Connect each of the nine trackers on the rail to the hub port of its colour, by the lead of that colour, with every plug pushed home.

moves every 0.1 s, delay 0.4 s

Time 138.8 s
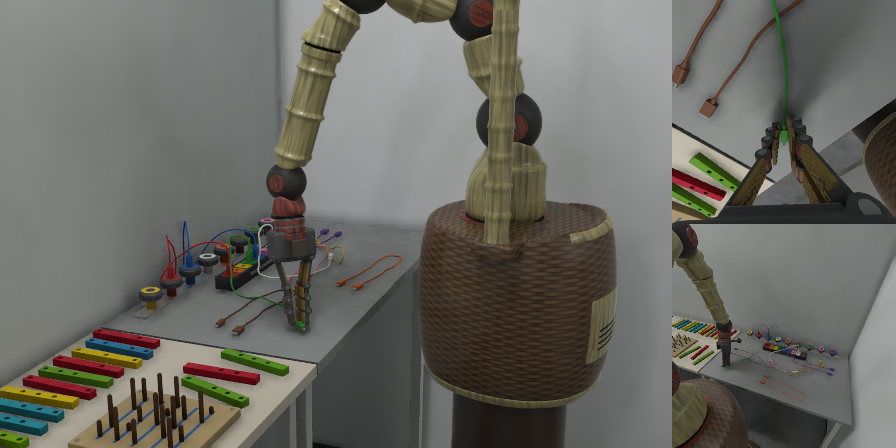C517 R483680684508598484591500542011e519513695

R491472556517499507500
R492479555518498507500
R492483552518498508500
R492488549517499508500
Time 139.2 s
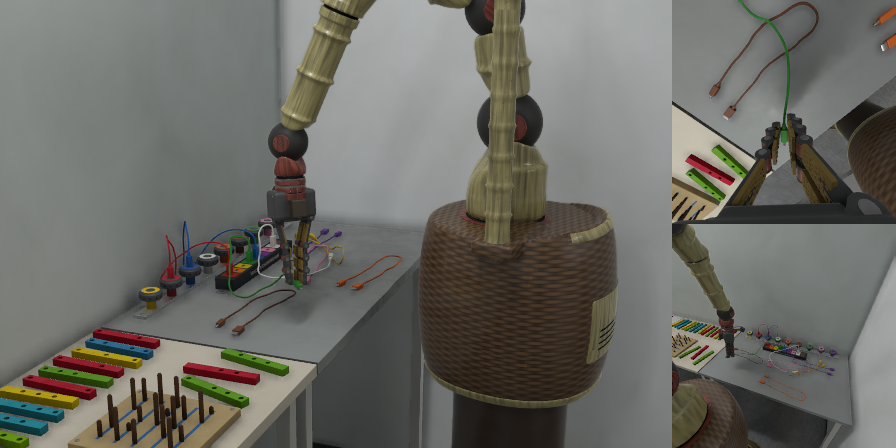C517 R482662694504599489590501543011e531499699

R493491546516499507500
R494493543515499507500
R494494541514499507500
R494495539513499507500
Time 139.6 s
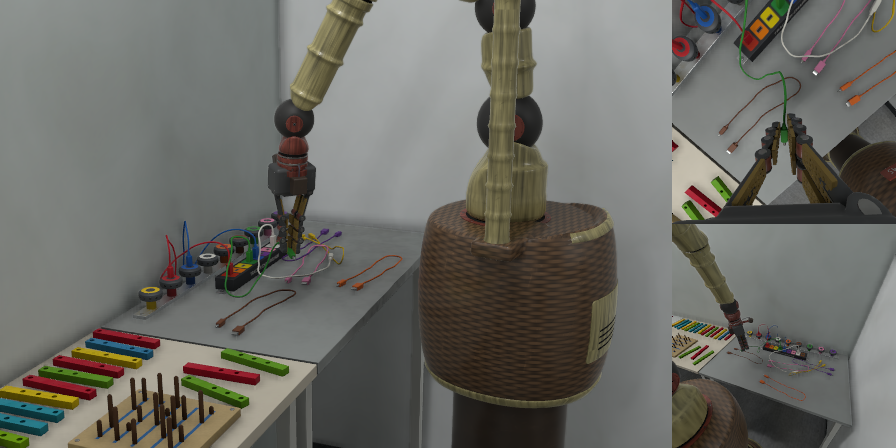C517 R477651719493599513589501545011e539494701

R495496539513499506500
R495497541514498507500
R493497544514498508500
R493498548515499508500
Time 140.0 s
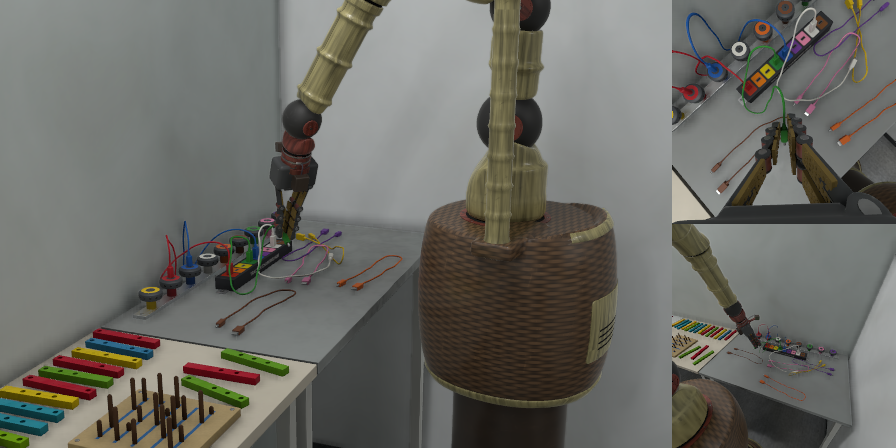C517 R474648737483593532588500547011e545497703

R493498552516499509500
R492499557518498510500
R491499561519498511500
R491499563520498512500
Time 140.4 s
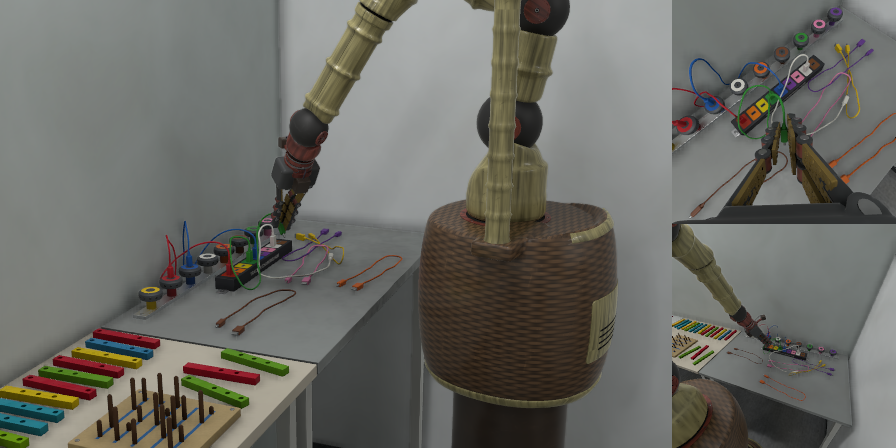C517 R471648751475585546587500549011e551506704

R490499563520498512500
R489500562518497511500
R488501562516498510500
R485503561513498509500
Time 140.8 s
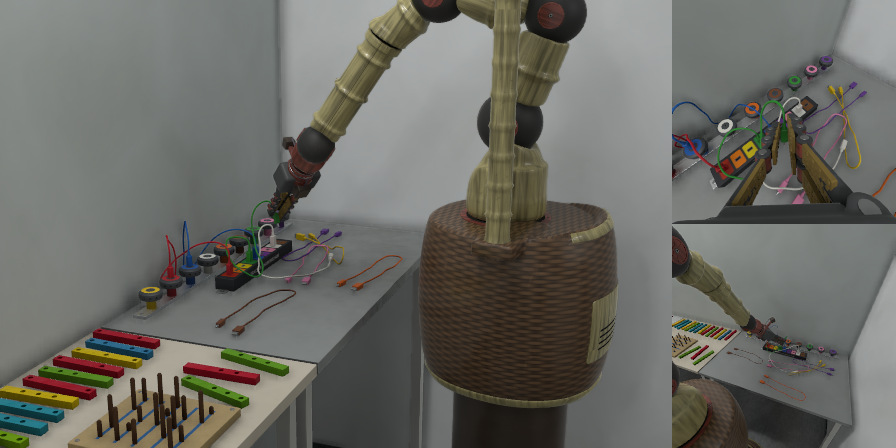C517 R467648777463567565586499551011e556522707

R480507559510499507500
R477517548506499504500
R476528532503499502500
R483528516
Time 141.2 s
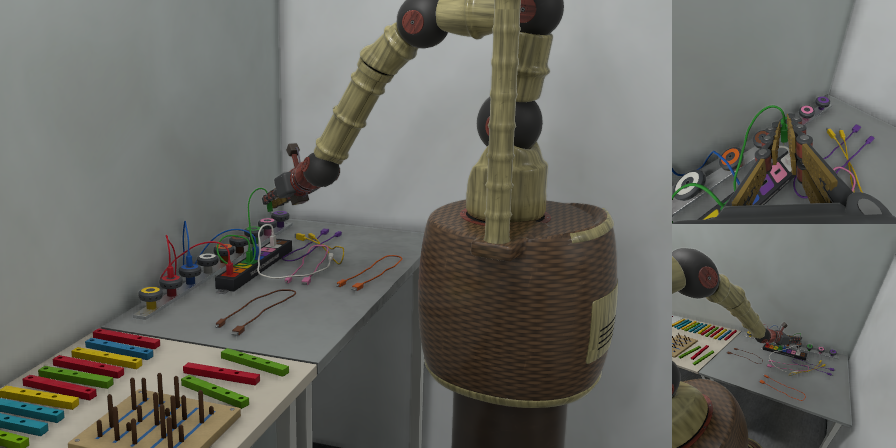C517 R461649803452542577585499553011e548535718

R493521505501500501500
R500510500
R501504499
hold
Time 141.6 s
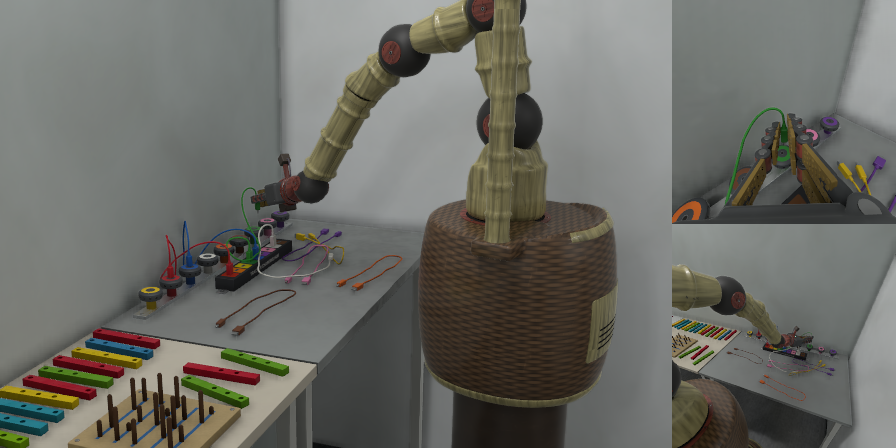C517 R451656823449532580584500554011e539551730

hold
R501500500
hold
hold
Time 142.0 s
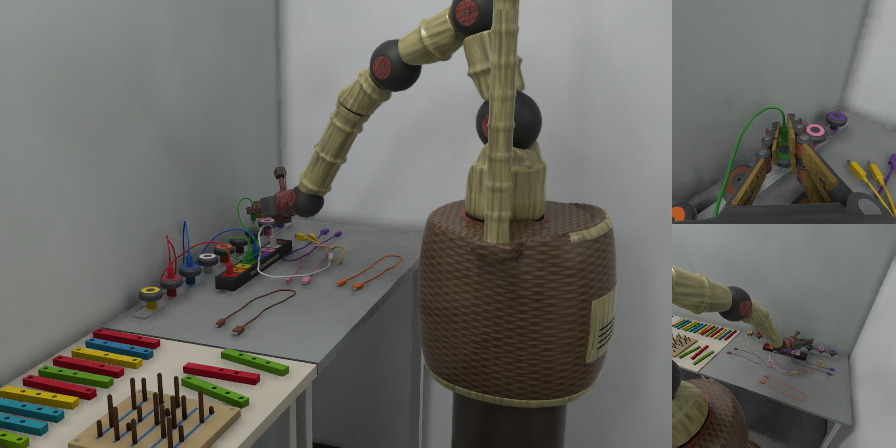C517 R449663825448531580584500554011e536557733

hold
R501501499500500499500
R501504499500500498500
R501505499500500498500
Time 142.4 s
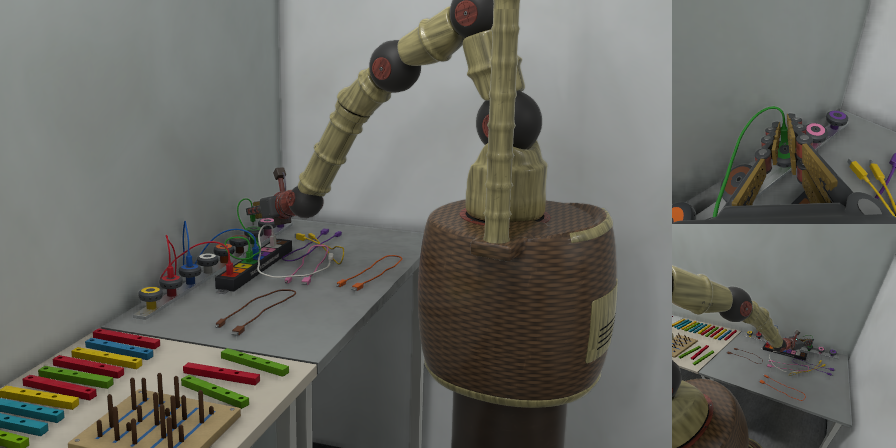C517 R449663825448531580584500554011e536557733

R501503499
R501503499
R501502499500500500508
hold
R502501499
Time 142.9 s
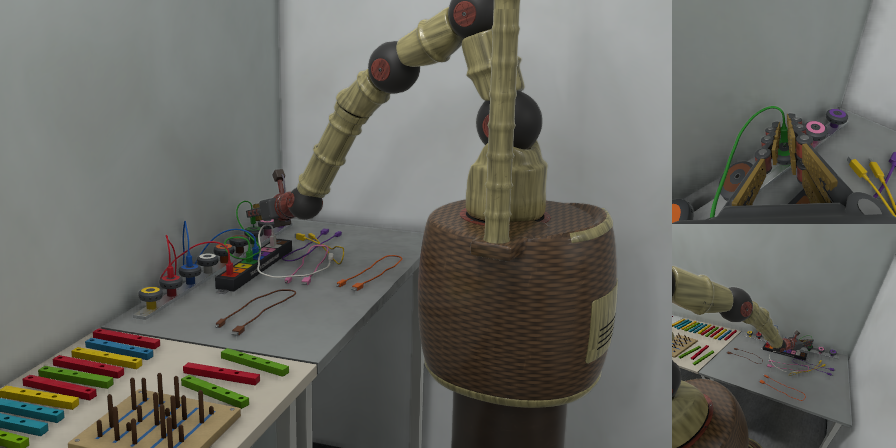C517 R449665825449532580584498554011e535558733

R503501498
R504501497
R504501496
R504501496
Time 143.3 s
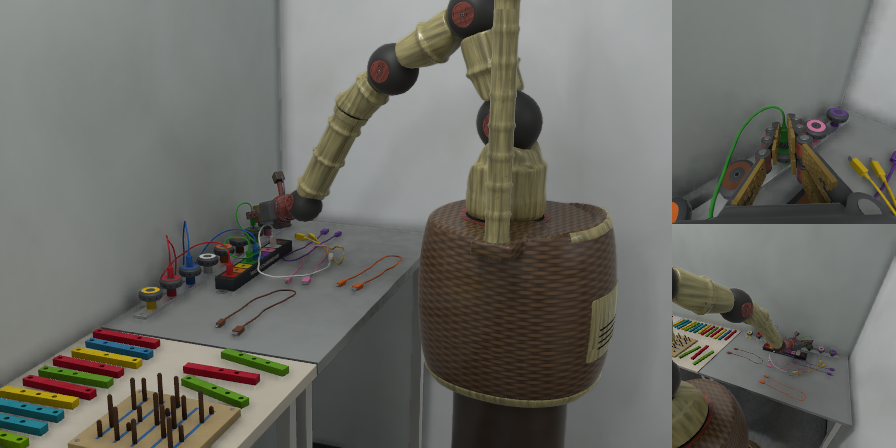C517 R449666825449531580584498554011e535559733

R503502497
hold
hold
hold
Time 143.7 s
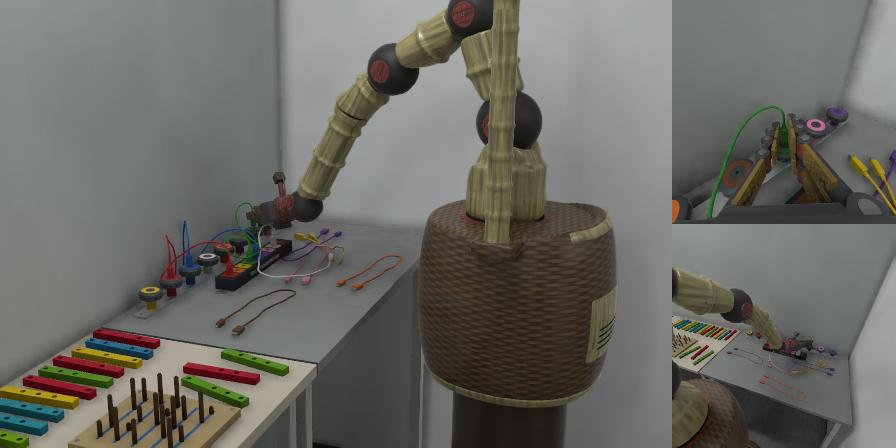C517 R449666824449531580584498554012e535559733

R502502498499500499490
Re487495510
Re487495510
hold
hold
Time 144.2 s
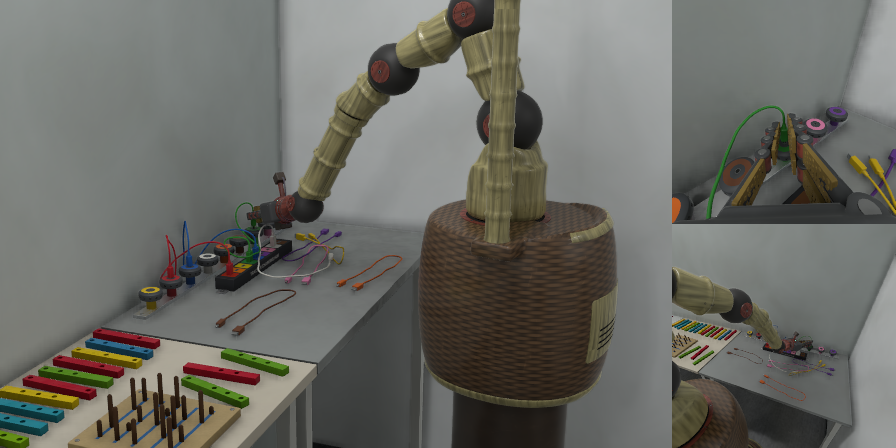C517 R449666824449531580584498554011e535559733

Re492499507
Re492499507
Re492499507
R503504498
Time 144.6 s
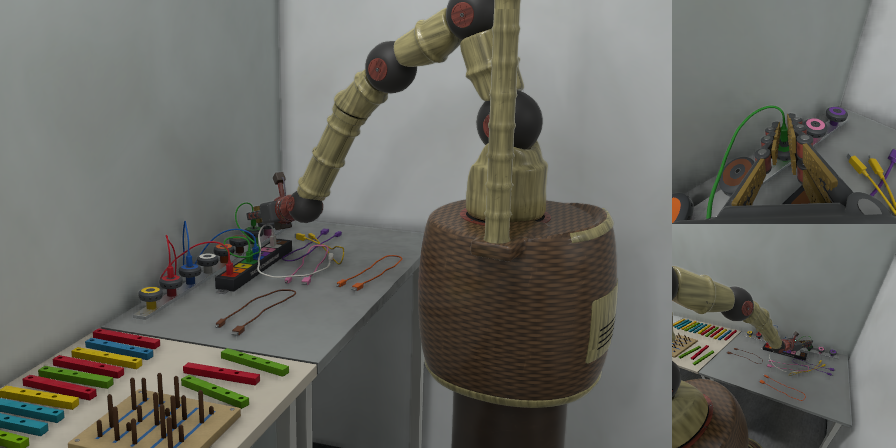C517 R449666824449531580584497554011e534558734

R503506498
R503508498
R503509497
R503512497
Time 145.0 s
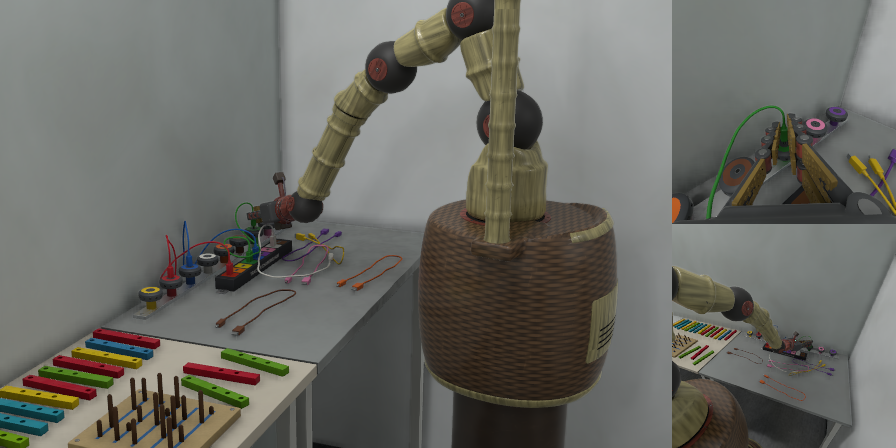C517 R449666824449531580584497554011e534558734

R504514497
R504512497
hold
Re492500505
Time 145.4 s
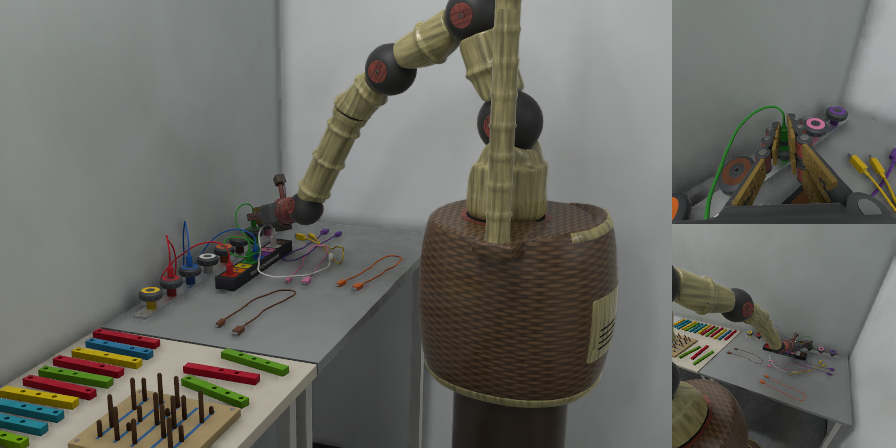C517 R449667824449530581584497554011e533559734

Re492500505
hold
hold
hold
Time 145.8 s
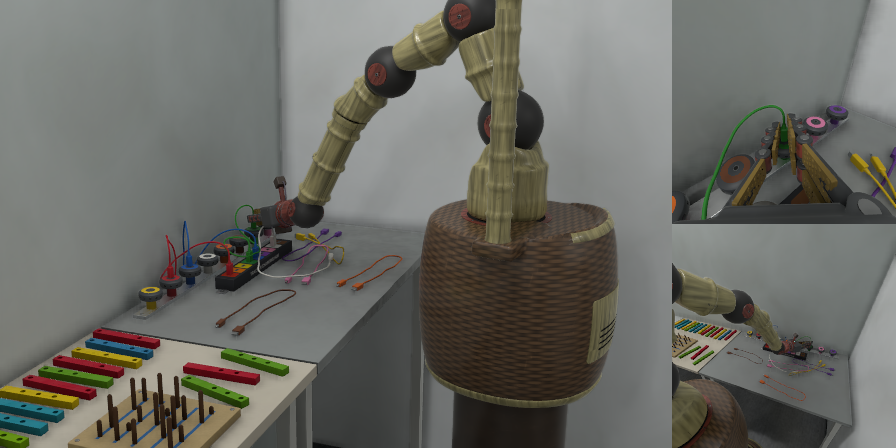C517 R450668824449529581584497554011e533561734

R503505498
R502500498497499498510
R502499499498499499509
hold
hold
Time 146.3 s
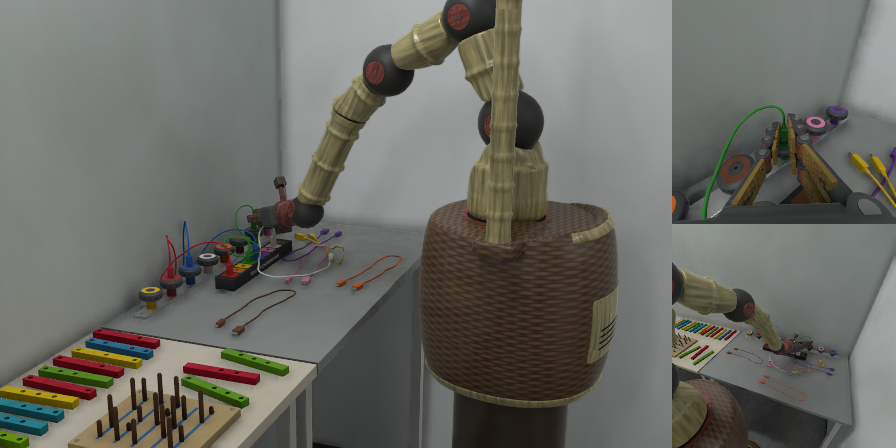C517 R450668824449529581584497554011e532560735

hold
hold
R502497498
R507495493
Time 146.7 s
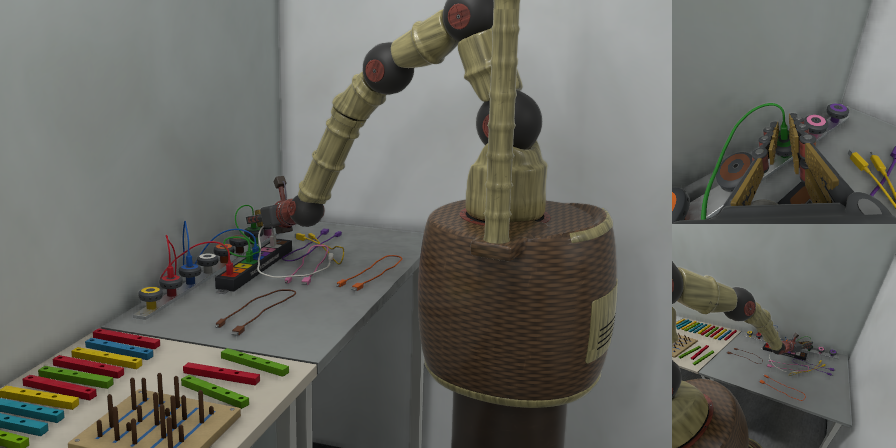C517 R450668824449531580584497555020e532559735

R513490486
R522483475
R528476467500502500500
R529472467498508499500
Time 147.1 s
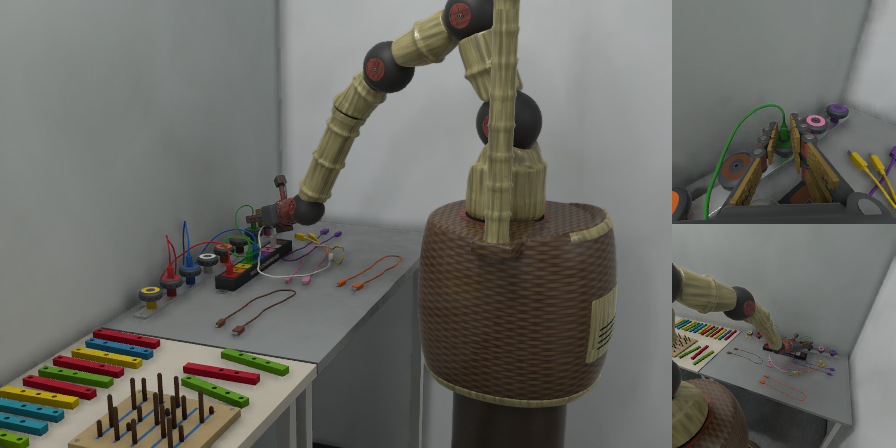C517 R450668823449532580584497555020e533558735

R525472474496515499504
R518479483494521498500
R514488489492525497500
R510493493490526497500
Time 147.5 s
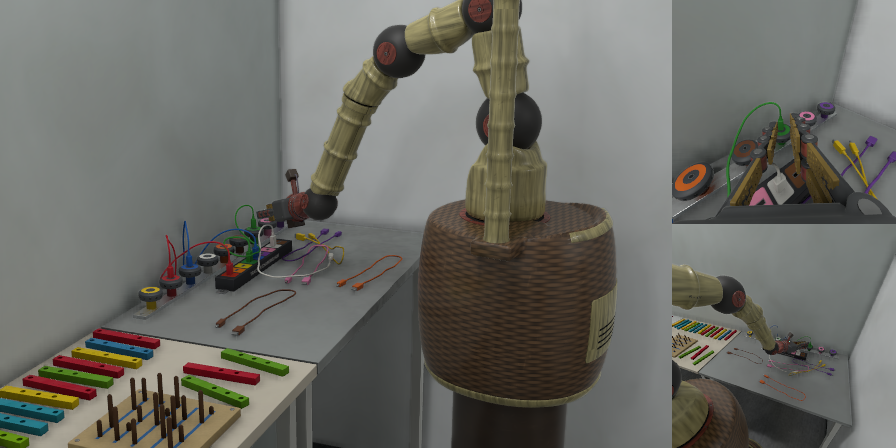C517 R458662814449532580584498554020e538549729

R509494494489526498500
R509494495489527499500
R509494495489528500500
R509495496489529501500
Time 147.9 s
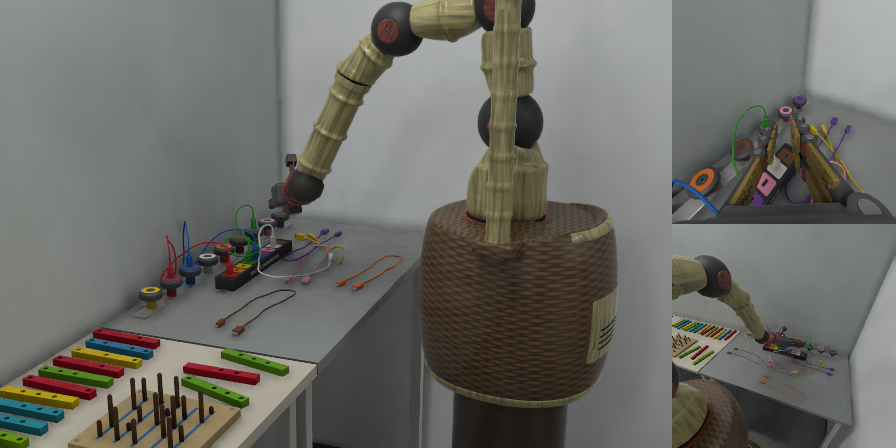C517 R467653806473539588595498530020e536537720

R509496496489530503500
R510496497488531504500
R512496497488532505500
R513496497488534507500
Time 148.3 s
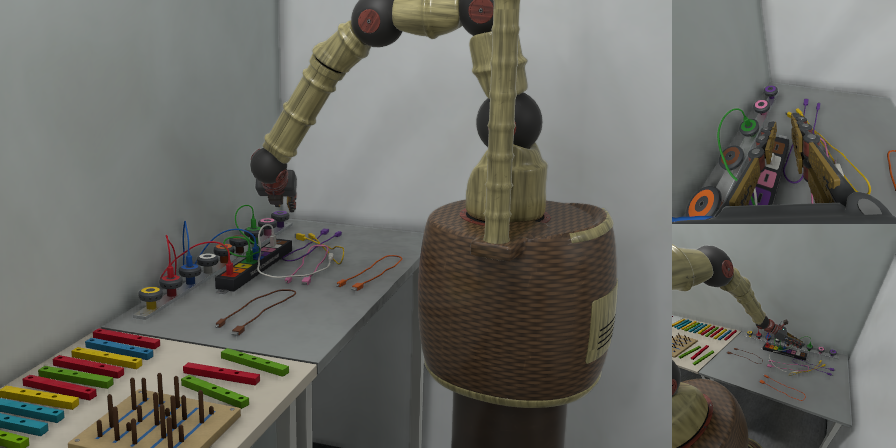C517 R470651803511554583599499488024e526532720

R514496497489535509500
R514496498490536510500
R515496498492537511500
R517496498493537512500
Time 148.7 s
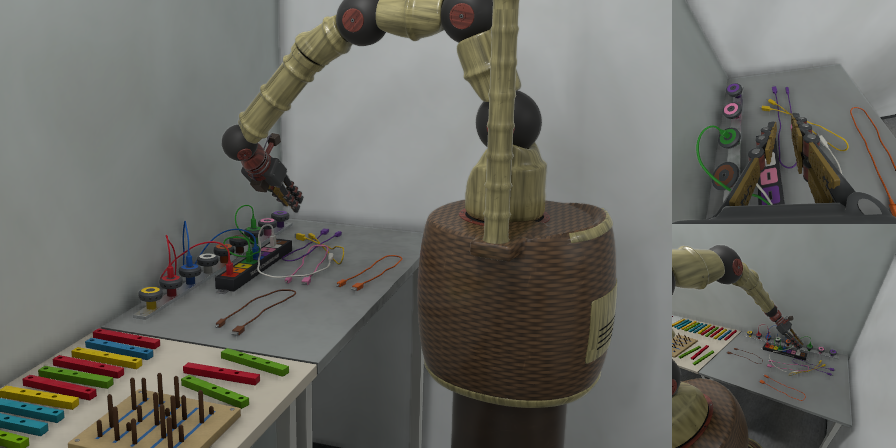C517 R474650802540568562584499446024e519532725

R518496497494537513500
R518496496496537514500
R518497496498537514500
R519498496500537514500
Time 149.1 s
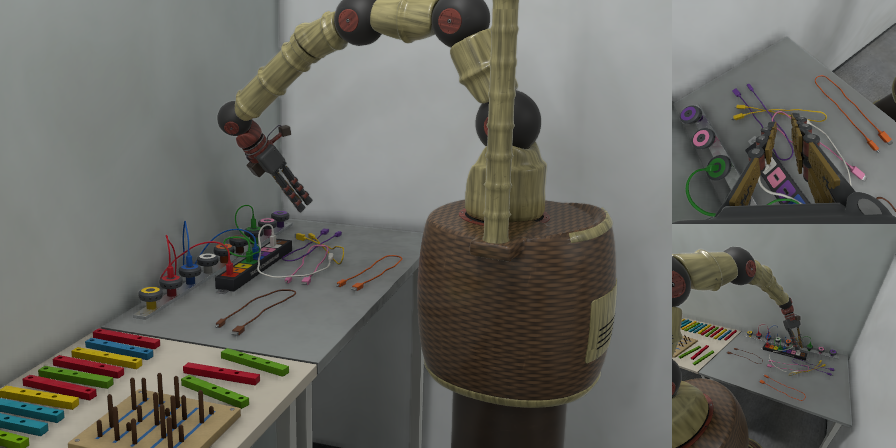C517 R480649801552581528547500412024e518533736

R519499495502538514500
R519500493503538512500
R519501493504538510500
R518503493504538507500
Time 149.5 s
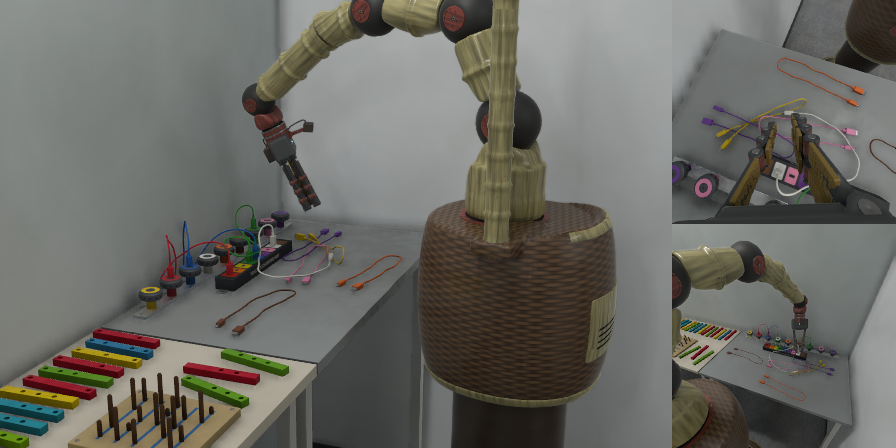C517 R487648799541591498496500400024e526529744

R516506493503539505500
R512510493502539503500
R509514495501539501500
R506517497500539500500
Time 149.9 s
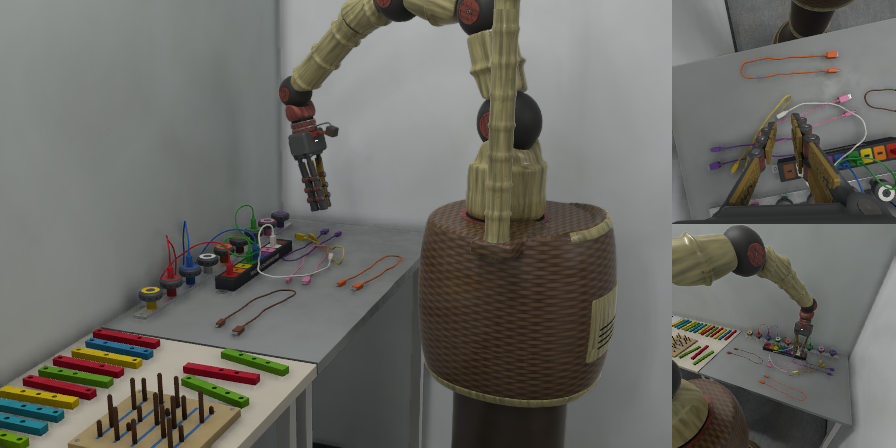C517 R495649797521597486444500417024e539521745

R503521498500538500500
R501528498500535500500
R500533498500529500500
R500529499500517500500
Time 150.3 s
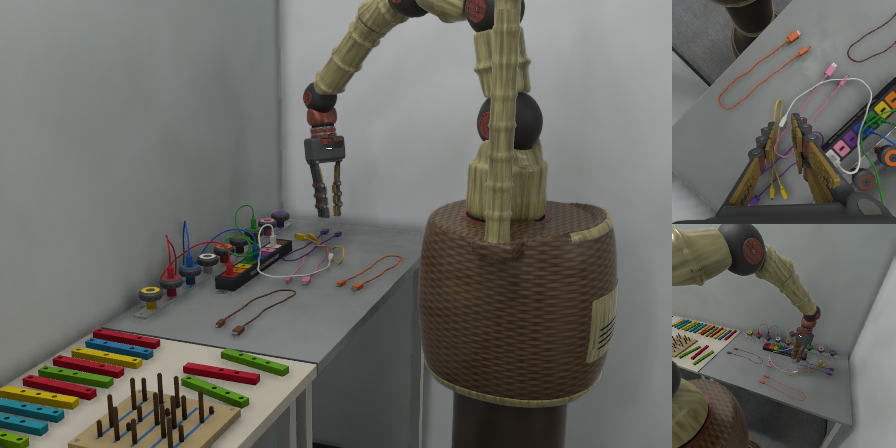C517 R499654795509598481411500455024e546519746

R500520500
R500510499501501500500
R501504498
hold
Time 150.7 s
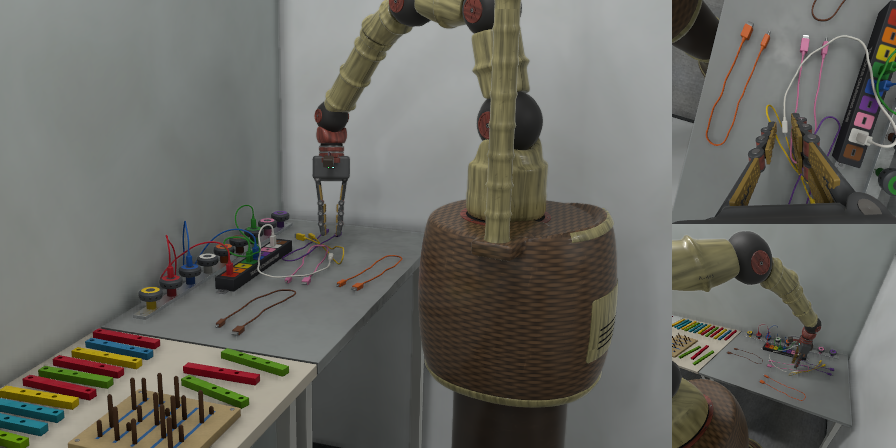C517 R499667795499598479400500507024e547524750

hold
hold
hold
hold
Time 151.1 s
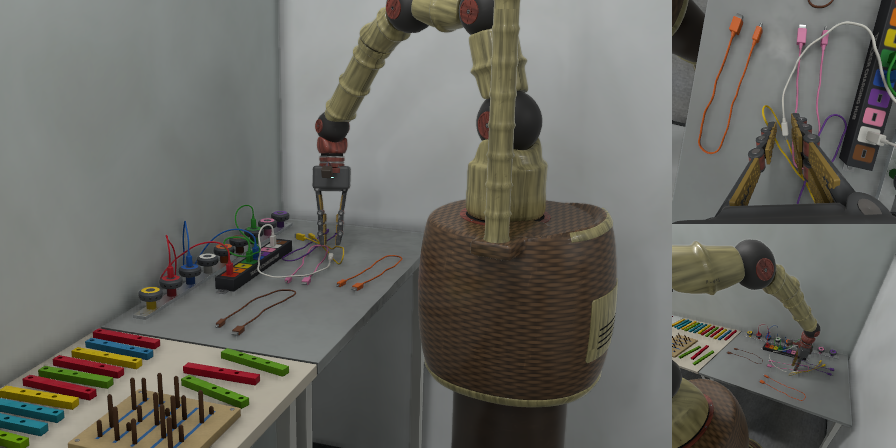C517 R499672794499598479400501509024e545528751

R500498499
R499498498
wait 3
R500499498504499500500
R500499497509498500500
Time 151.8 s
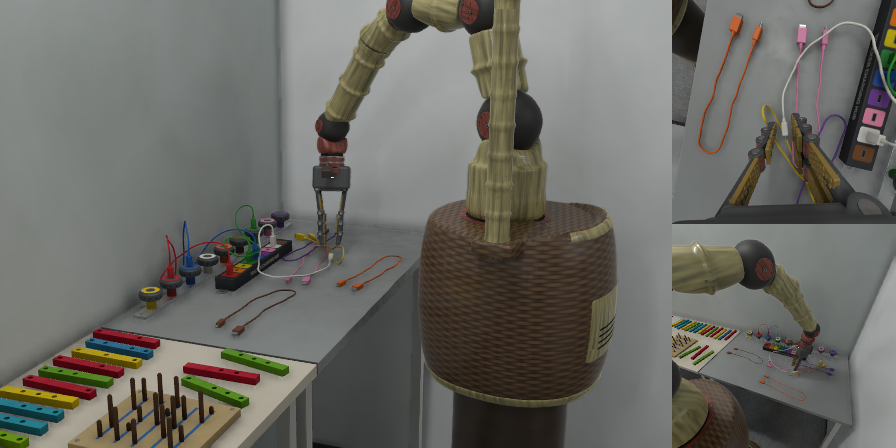C517 R499672794498598479400500509024e545528751

R500500495514498499500
R500503494516498499500
R500509494515498499500
R500514496512498499500
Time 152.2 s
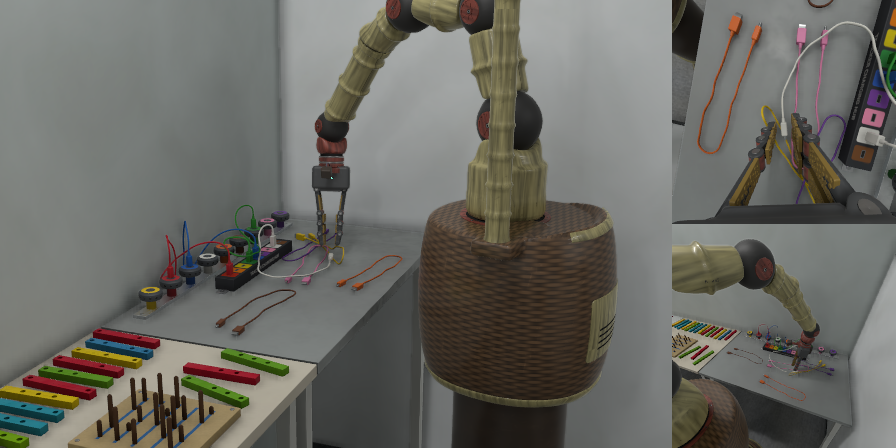C517 R499672794499598481400500509024e545527751

R500516498507498500500
R500516499
R501512499
R501507499
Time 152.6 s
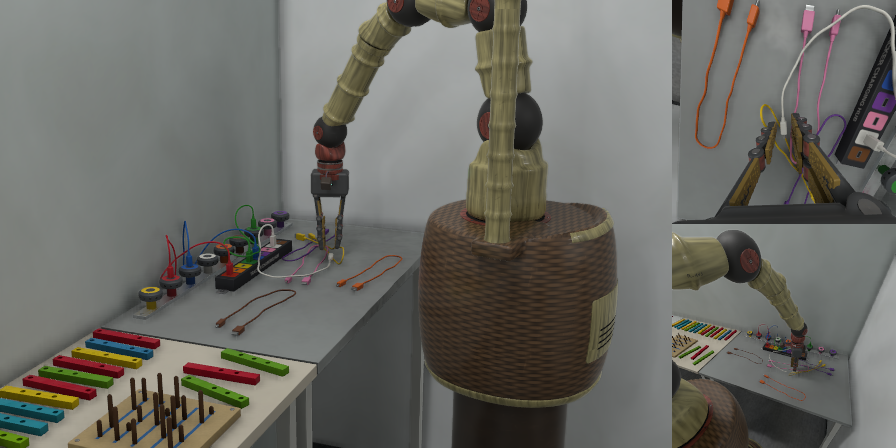C517 R499673793500600499400500506024e545524742

R501502499
hold
hold
hold
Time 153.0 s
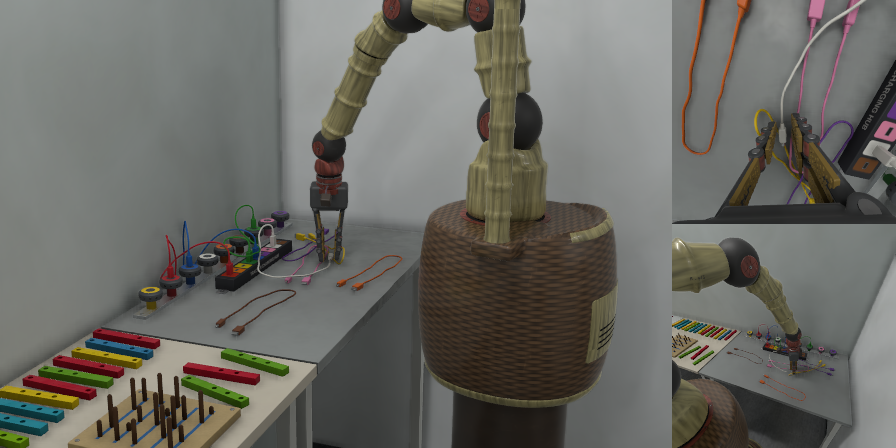C517 R498681792500600507400500504024e543528742

R501500500500500500476
hold
hold
hold
hold
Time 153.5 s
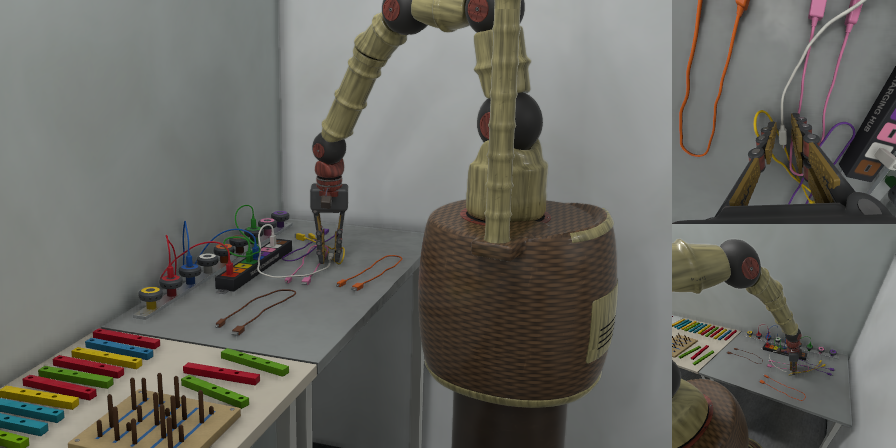C517 R499682792500600508400500504024e543528742

hold
hold
hold
hold
hold
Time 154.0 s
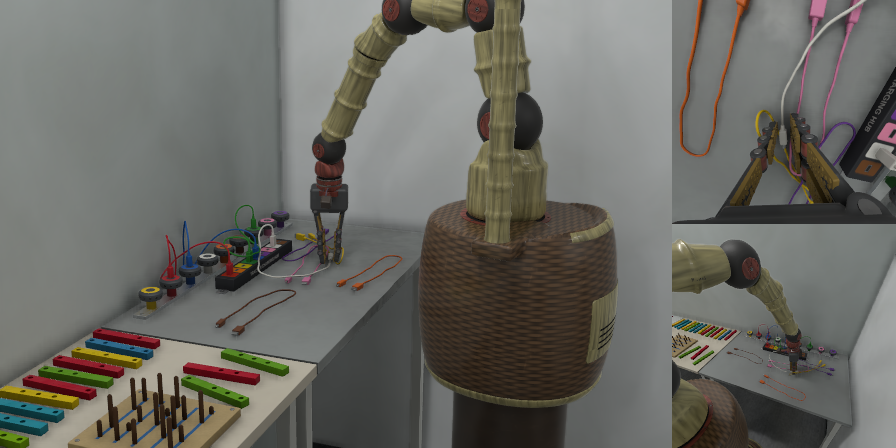C517 R499682792500600508400500504020e542528742

hold
hold
R501498499500500500510
R501498499500500500506
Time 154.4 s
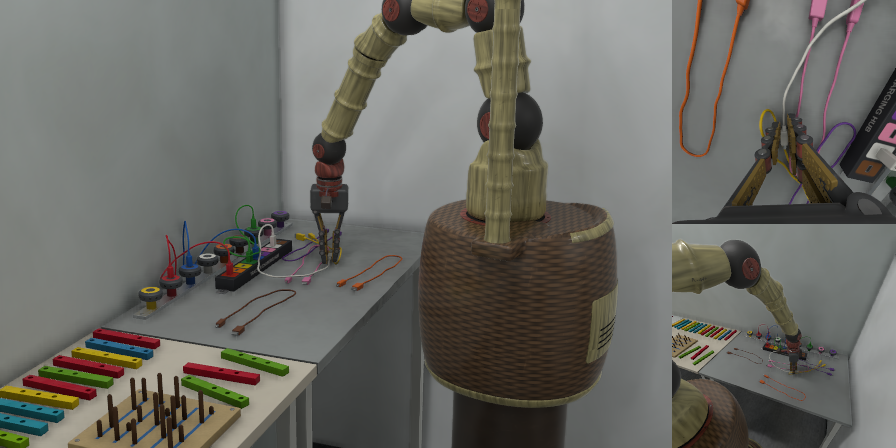C517 R499682792500600508400500504011e542528742

hold
hold
hold
hold
hold
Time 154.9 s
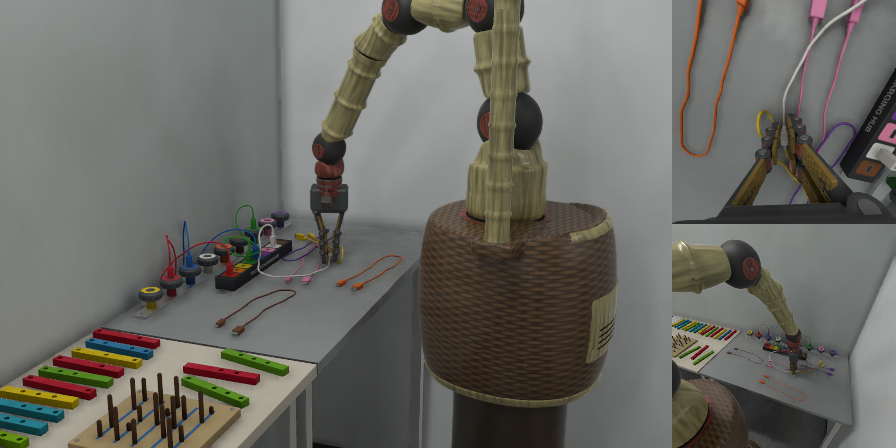C517 R499682792500600507400500504012e543528742

R500497500
R500496501500501500500
R500497502500502500500
R501499502
R501501501
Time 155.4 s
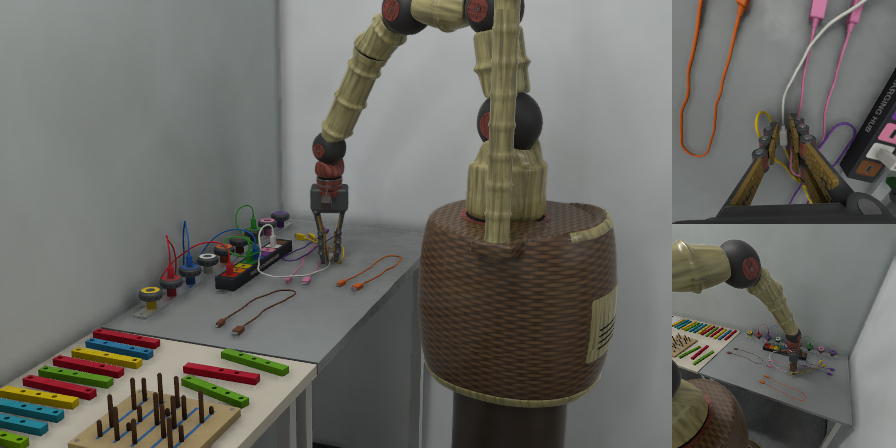C517 R499682792500600507400500504017e543528742

hold
hold
R501499499500500500483
hold
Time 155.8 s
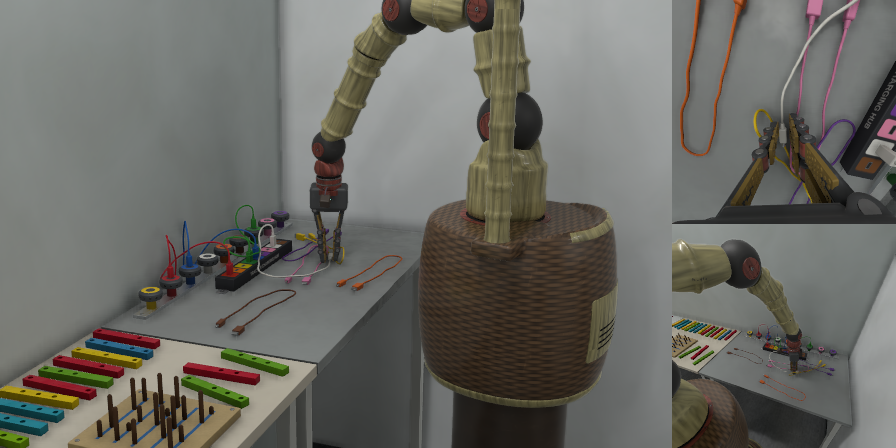C517 R498682793500600507400500506017e542528743

Re495498504
hold
hold
hold
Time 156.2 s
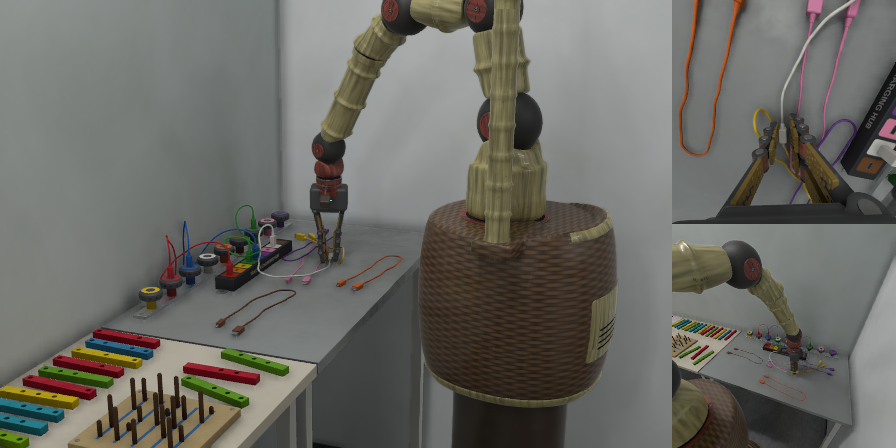C517 R498682793500600507400500506017e542529743

hold
hold
hold
hold
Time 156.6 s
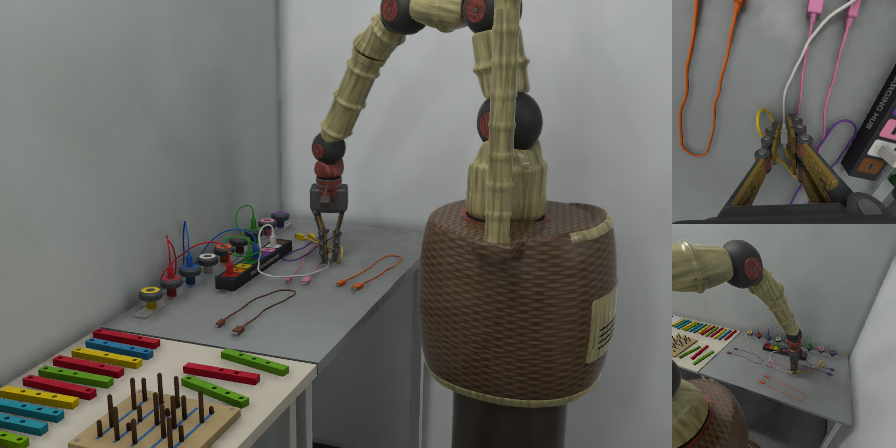C517 R499682793501600507400500506011e542528743

R500493492
R500485487500501501500
R500470491498503501500
R498457500495507501500
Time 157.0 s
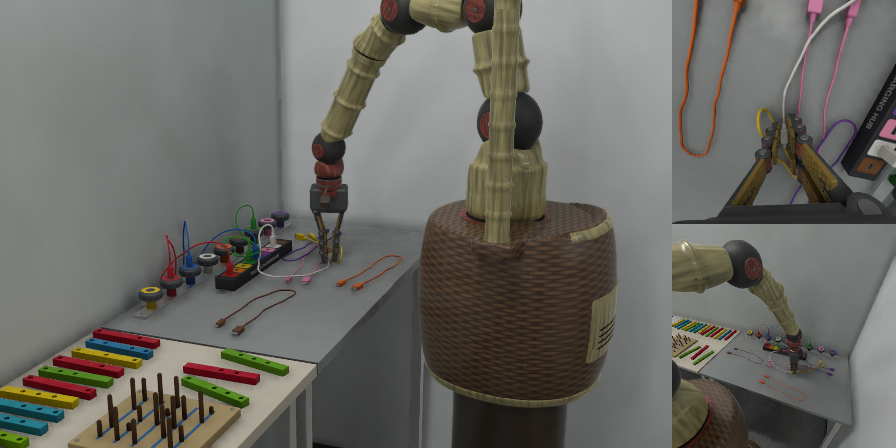C517 R499682793501600507400500506011e542528743

R490451505489514501500
R482453504483520503500
R475459500480524505500
R472465495479526508500
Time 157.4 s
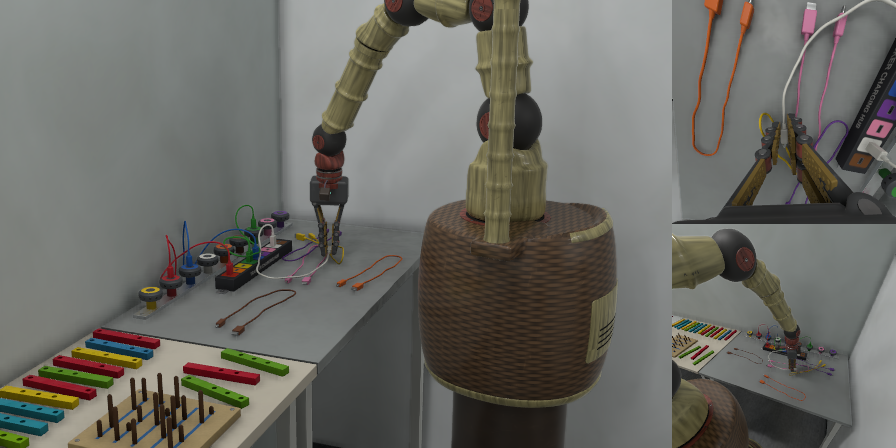C517 R498674790499600506400499509011e544524740

R469473489479527511500
R466478487480528513500
R465485485482528515500
R465489485484527516500
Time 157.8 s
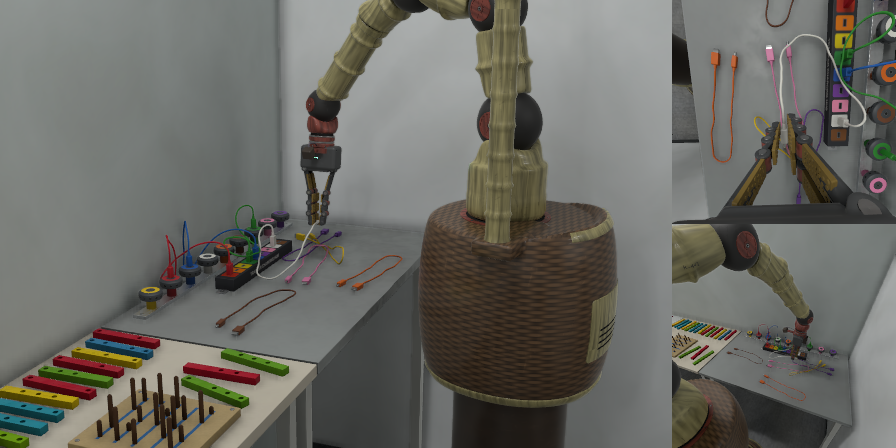C517 R490656791493599484407500537011e546517743

R466494484486525517500
R467496484488524517500
R469498484490523517500
R471498485491522516500
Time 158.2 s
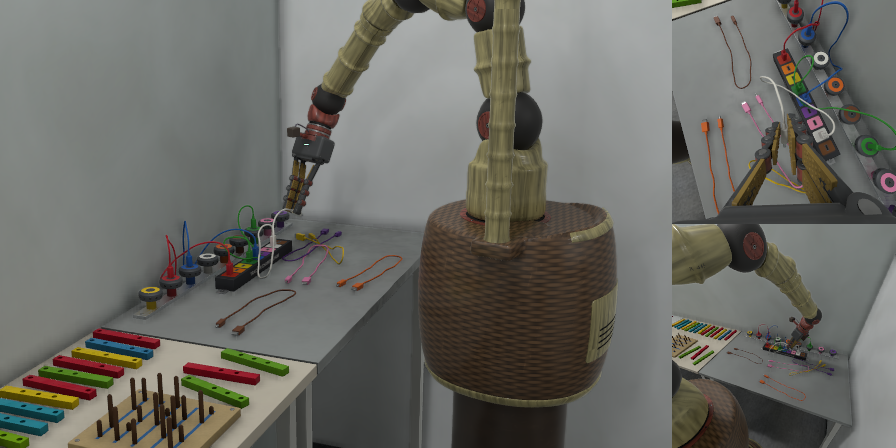C517 R476649785467588467429500570011e548517747

R473499486493520516500
R474499486495519515500
R475500486497519515500
R475500486497519515500
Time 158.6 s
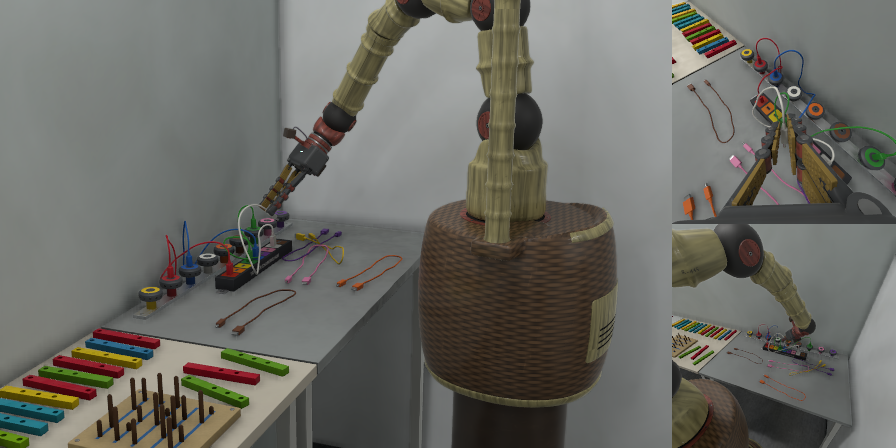C517 R462648779437572470456500590011e550520745

R474500486498519515500
R471501486499518515500e487521482
R465505488500517515500e473521488
R461511492501516513500
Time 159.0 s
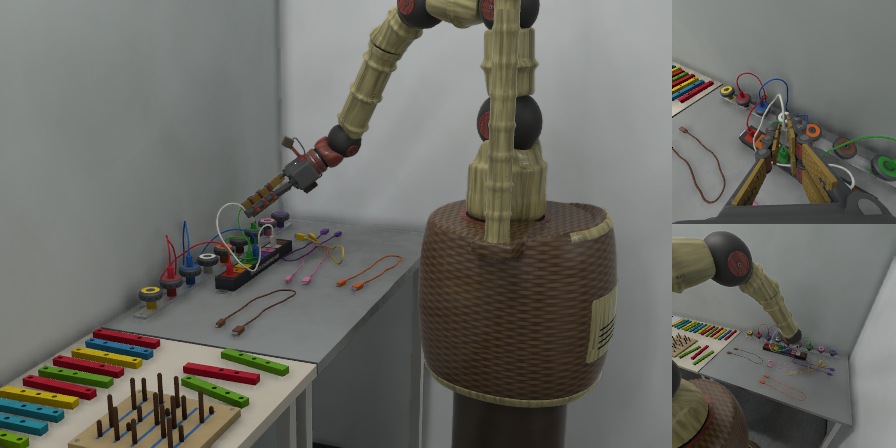C517 R451648773418555485482500598011e550525738

R463522499501512509500e463534498
R470529503501507505500
R483528504
R494519503
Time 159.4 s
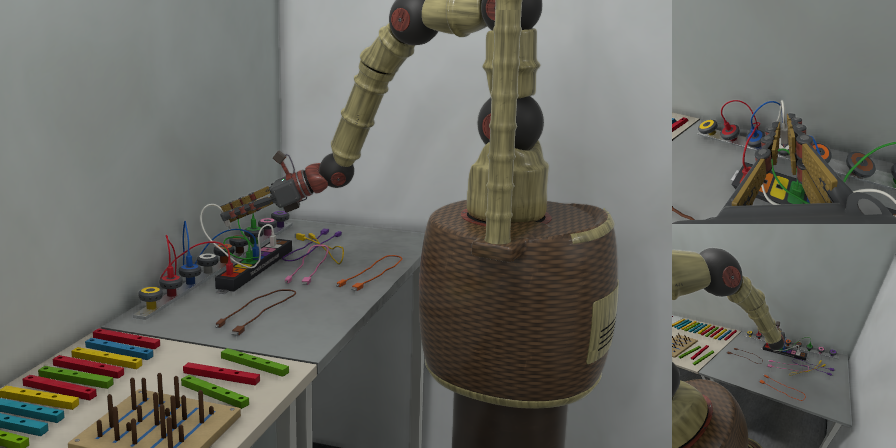C517 R437650767407537506507501600011e545533731

R501509501500501501500
R502503500
hold
hold
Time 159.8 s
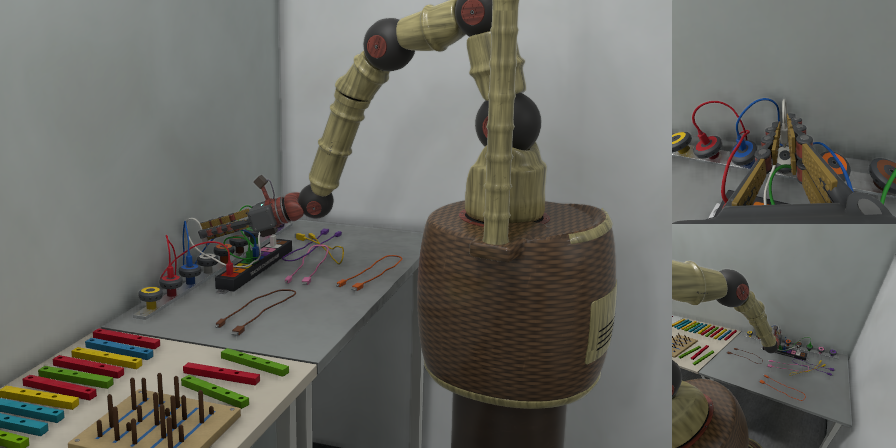C517 R426662768406531514515500599011e533546731

hold
hold
hold
R501498500
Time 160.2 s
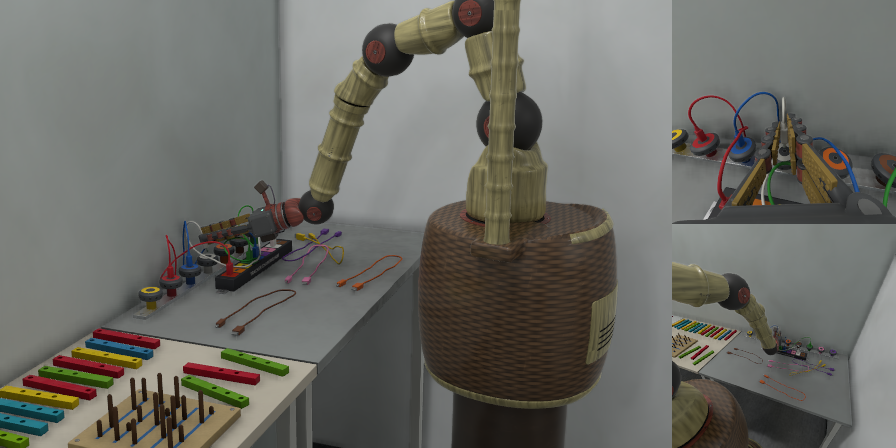C517 R426663768406531515516500599011e532549732

hold
R502498501
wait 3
R502499499502500504500
R503500499503500508500
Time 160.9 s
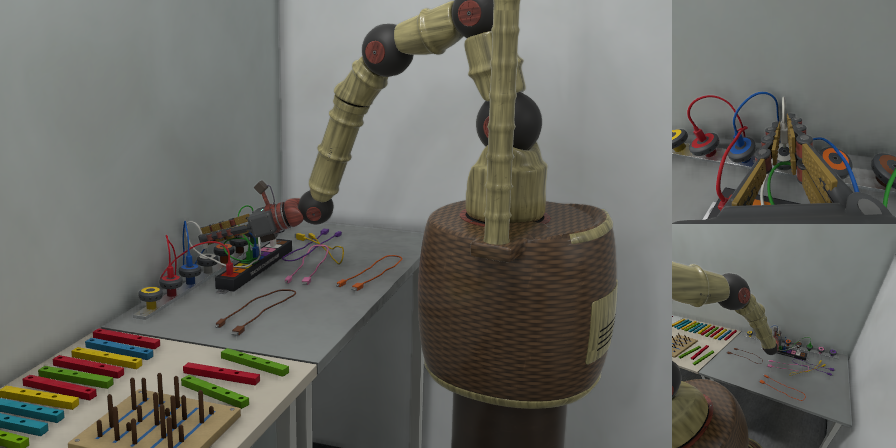C517 R426664768406531515516500599011e532549732

R503503499
R502505500501500503500
R501504500
R502504500
